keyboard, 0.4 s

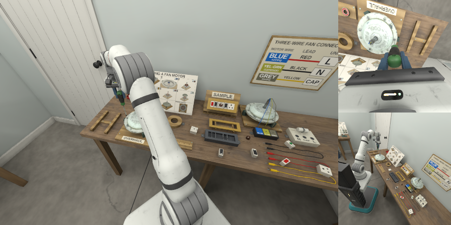R -291 467 654, -1 100 1, -100 -1 -8, 31. Base. Head -35 43. Camera 706, 0 68 74, 100 0 0

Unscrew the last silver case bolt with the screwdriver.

> d4 r10 s13 e48 x9
